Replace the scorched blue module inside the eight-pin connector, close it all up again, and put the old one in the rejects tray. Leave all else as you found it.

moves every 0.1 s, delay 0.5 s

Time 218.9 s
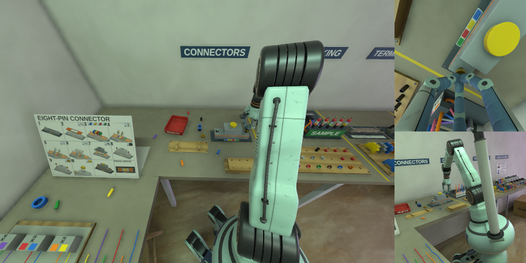C546 R573633388500600501486499599000t500492646i505504647m492502646e544529318 E455545

R500509500500470500500
R500514500500493500500
R500512500500520500500
R500512500499541501500t500511495i487492492m514493492
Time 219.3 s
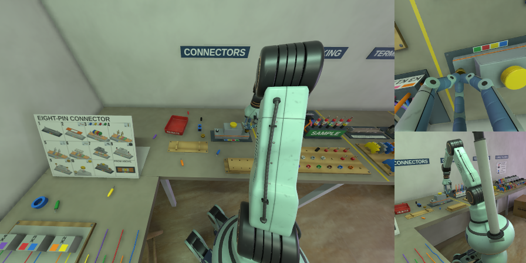C546 R573633388500600500421500562000t500492646i505504647m492502646e544529318 E455545

R500512500499550501500t500519490i478487484m523488484
R500512500499552500500t500522487i474484479m526486480
R499511501500552500500
R499511501500553500500t500518490i477486483m523488484
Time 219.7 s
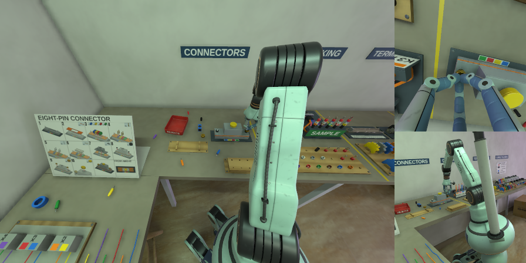C546 R573635389501600501406500535000t500492646i505504646m492502646e544530319 E455545

R500511501500553500500t500514493i482489488m518491489
R500511501500553501500t500510496i487491493m513494493
R500511501500552501500t500507498i492494497m508497497
R500511501500553500500i491494496m509497496
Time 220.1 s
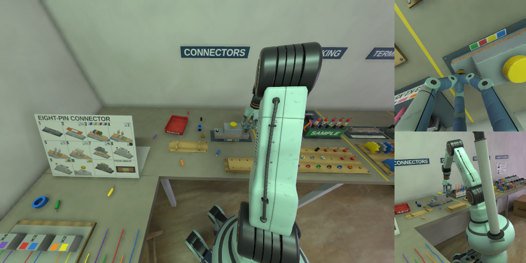C546 R573635389501600500452500588000t500494645i504504645m493502645e544530319 E455545

R500512501500553500500t500508497i490493495m511496495
R501512501500553500500t500509496i489493494m512495494
R501512501500553500500t500510495i488492492m514495493
R501512501499552500500t500511495i487492492m514494492
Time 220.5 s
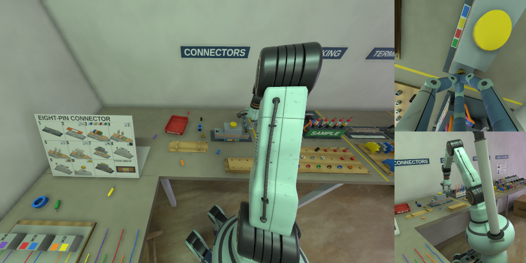C546 R573635388500600500527500596000t500493646i504503646m493502646e544530319 E455545

R501512501499552500500t500512494i486491491m516493491
R501512501500553500500t500513494i485490490
R501512500500553499500t500513493i484490489m518492489
R501512500499553499500t500514492i483489488
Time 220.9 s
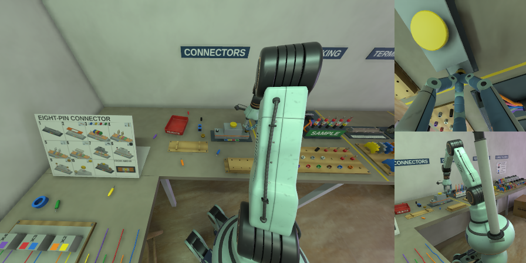C546 R573635389500600501587500550000t500493646i504503646m493502646e544530319 E455545

R501512500499553500500t500515492i482489487m519491488
R502512500500553500500t500516491i481488486m520490487
R502512500499553500500i480488485m521490486
R501512500499553500500t500517490i479487484m522489485
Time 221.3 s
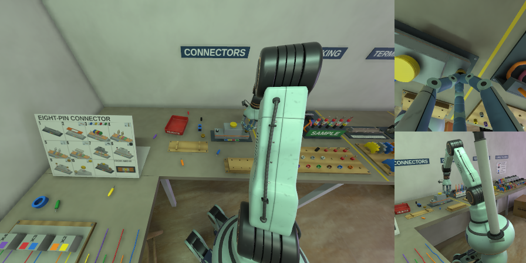C546 R573635389500600501595500467000t500493646i504503646m493502646e544530319 E455545

R501512500499552500500
R501512500499550500500t500518490m522488484
R501512500499532500500t500518489i478486482m523488483
Ri478486483
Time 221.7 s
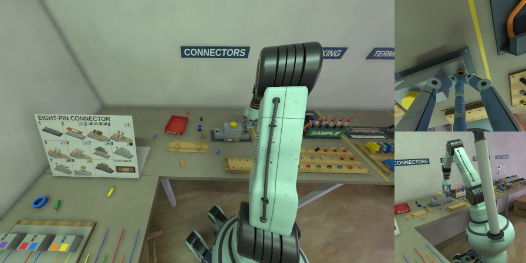C546 R573635389500600501553501416000t500494646i504503646m493502646e544530319 E455545

R500512499499503500500t500519489i477485482m524487483
Rt500519488i476485481m525487482
Rt500520488i475484480m526487481
R501510499t500521487i474484479m526486480
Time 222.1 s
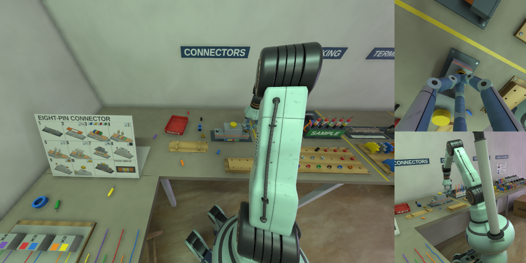C546 R573635389500600501486501401000t500494646i504503646m493502646e544530319 E455545

R501501499
R500489499499500500500m527486479
R495474500500492500500
R488465500500481500500m527487480
R479474500500465500500t500511492i484489486m517492487
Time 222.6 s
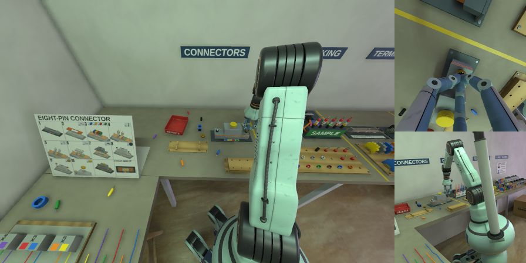C546 R573635389500600501482501402000t500494646i504503646m494502646e544530319 E455545

R473488500499453500500t500493498i504500496m499503496
R469496500499448500500t500481500i518509500m485510500
R469500500500447501500t500481501i519510501m484511501
R469500500500446501500m486509503
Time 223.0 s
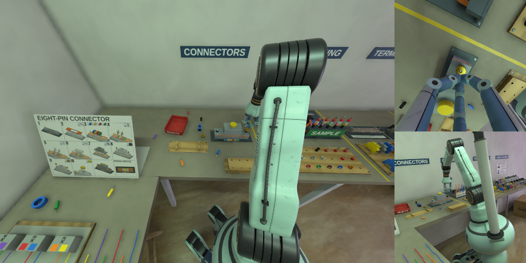C546 R572628388500600501490501400000t500494646i503504647m493502646e543528316 E455545

R470500500500447500500
R469500500500446500500
R469500500500446501500
R469500500499446501500
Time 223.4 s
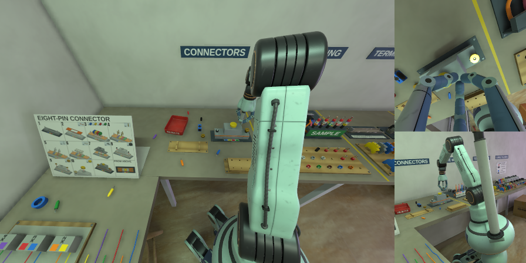C546 R560622388500600500556500417014t500483645i512507645m487507645e538525312 E455545

R470501500499447500500
R470501500500447500500
R470500500500447501500
R470500500499447501500
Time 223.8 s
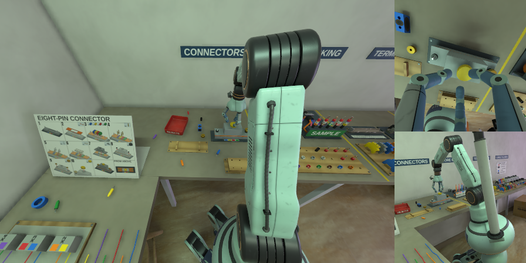C546 R545622388500600501600500494037t500473647i523513646m477513647e532524310 E455545

R470500500499447501500
R469500500500447501500
R469501500500446501500
R469503500500446500500
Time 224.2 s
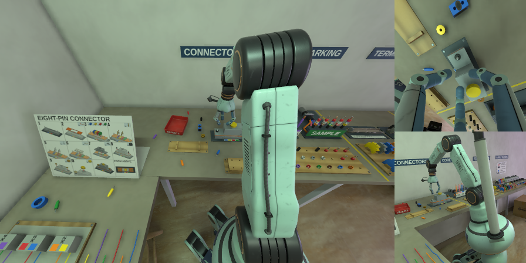C546 R533622388501600500580499559037t500473647i523514646m477513647e529524309 E455545

R471506500500449500500
R478516500500461501500
R485526500500473501500
R493532500500487500500
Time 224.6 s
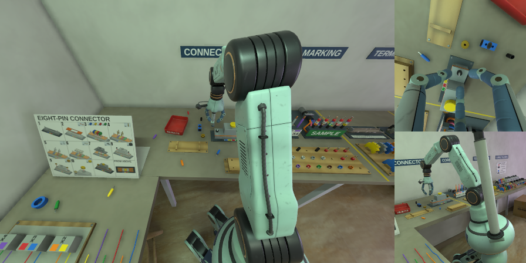C546 R518622388500600500503500600037t500473647i523514646m477513647e524525309 E455545

R498533500500496500500
R500530500
R500524499
R500514499
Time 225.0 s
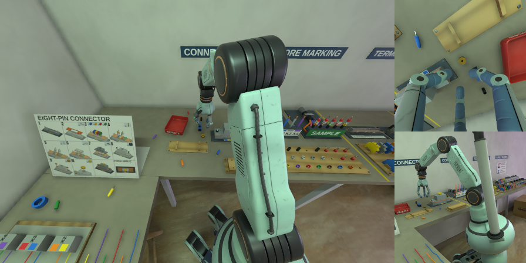C546 R509627388500600500449500586037t500473647i523514646m477513647e521526310 E455545

hold
hold
hold
R500506500
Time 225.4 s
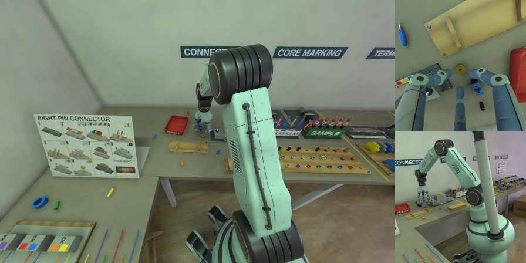C546 R508641388500600500443500582037t500473647i523514646m477513647e519530315 E455545

R500511500
R499512500
R499510500
R500510500
R500509500
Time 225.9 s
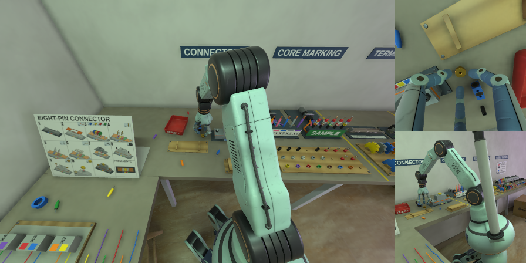C546 R508643388500600500443500582037t500473647i523514646m477513647e519531317 E455545

R500506500
hold
hold
Rt500506500i495497500m506497500
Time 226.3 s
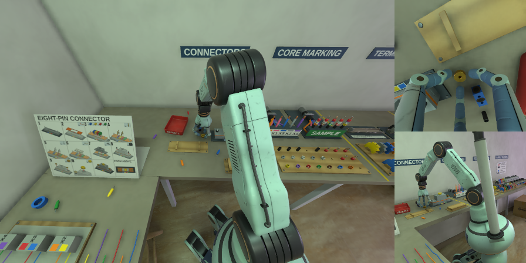C546 R507648388500600500443500582037t500473647i523514646m477513647e519533319 E455545

Rt500503500i499499500m502499500
Rt500505498i493496497m508496497
Rt500505500i496497500m505497500
Rt500504500m504498500
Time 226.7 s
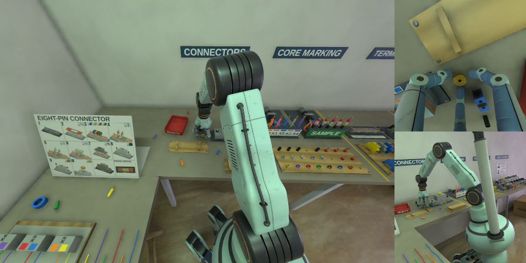C546 R507650388500600500443500582037t500473647i523514646m477513647e518534320 E455545

Rm502499501
Ri499500500
Rt500505498i493496496m508495496
Rt500510496i487493493m513492493
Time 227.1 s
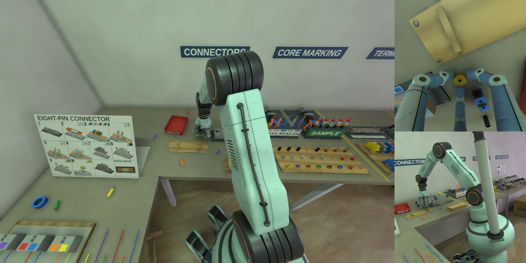C546 R507650388500600500443500582025t500479646i518510645m483510646e518534320 E455545

Rt500512494i485491491m516491490
Ri486492492m515491491
Ri486492493
Rm514492492
hold
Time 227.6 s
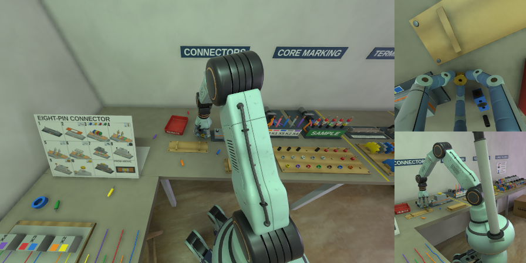C546 R507650388500600500443500582022t500481646i517510646m484509647e518534320 E455545

hold
R500491500
R500482500
R500472500
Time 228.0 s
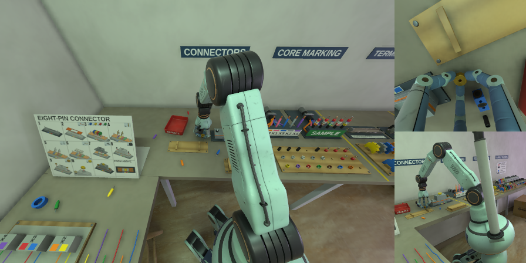C546 R507650388500600500443500582020t500482646i516509645m485508646e518534320 E455545

R501465500
R505463500
R512466501
R527479503
